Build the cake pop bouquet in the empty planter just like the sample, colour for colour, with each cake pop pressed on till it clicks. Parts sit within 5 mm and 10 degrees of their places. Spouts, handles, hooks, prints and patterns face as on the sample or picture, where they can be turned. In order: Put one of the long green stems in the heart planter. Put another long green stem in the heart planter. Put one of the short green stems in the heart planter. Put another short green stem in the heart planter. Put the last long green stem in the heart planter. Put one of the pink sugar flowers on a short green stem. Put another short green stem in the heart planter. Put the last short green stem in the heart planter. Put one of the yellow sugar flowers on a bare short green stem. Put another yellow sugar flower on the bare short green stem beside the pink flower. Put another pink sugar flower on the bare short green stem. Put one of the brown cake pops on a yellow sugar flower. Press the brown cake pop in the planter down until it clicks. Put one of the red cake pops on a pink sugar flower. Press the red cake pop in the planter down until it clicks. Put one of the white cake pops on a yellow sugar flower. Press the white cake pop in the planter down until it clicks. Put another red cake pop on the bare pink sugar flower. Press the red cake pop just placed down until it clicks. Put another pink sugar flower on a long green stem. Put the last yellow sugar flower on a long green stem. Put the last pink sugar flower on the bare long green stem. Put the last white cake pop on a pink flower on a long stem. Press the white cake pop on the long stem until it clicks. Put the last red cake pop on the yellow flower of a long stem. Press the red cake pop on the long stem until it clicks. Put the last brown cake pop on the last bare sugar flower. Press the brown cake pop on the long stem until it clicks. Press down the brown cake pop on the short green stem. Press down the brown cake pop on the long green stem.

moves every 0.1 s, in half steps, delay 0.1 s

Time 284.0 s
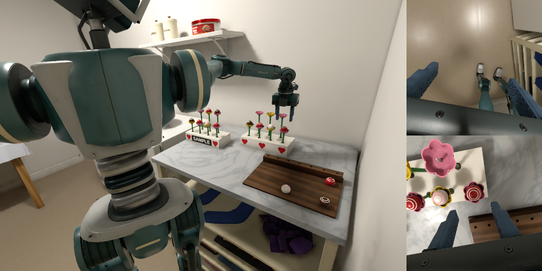C522 R597578472507599510580501440049e520507473 L328559446500600500592500538110e313518374

R467542399499492501500
R467542399497494500500
R468542400499494499500
R468542400500492500500
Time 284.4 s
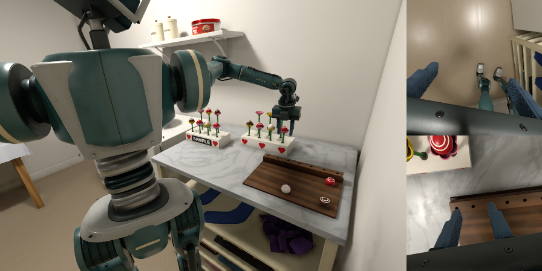C522 R589587450507599510583500445041e520508473 L328559446500600500592500538110e313519374

R470542399500492500500
R470542399500492500500
R468542400499492501500
R468542400499492501500
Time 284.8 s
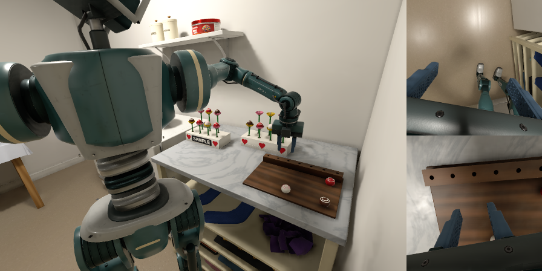C522 R583596428506599511586500450041e528511470 L328559446500600500592500538110e313519374

R468542400500492500500
R470540405500492500500
R472532419499494499500
R477526436499494499500
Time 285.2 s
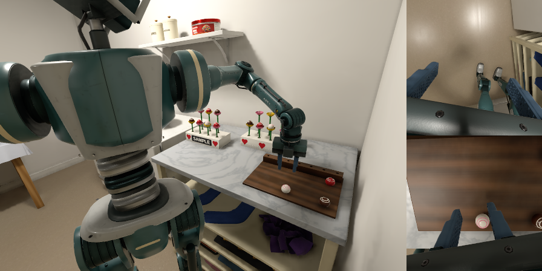C522 R576606407506599512589500455041e542516462 L328559446500600500592500538110e313519374

R485518456
R491510473
R496504487
hold
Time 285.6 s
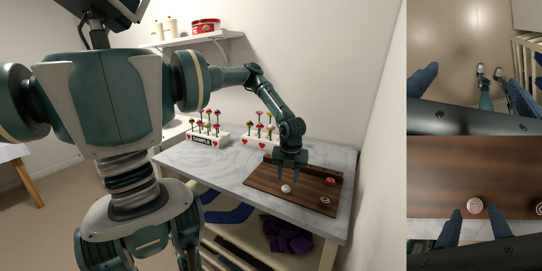C522 R573609398506599511590500457041e550518455 L328559446500600500592500538110e313519374

hold
R500512500
R500524500499498501500
R500534500
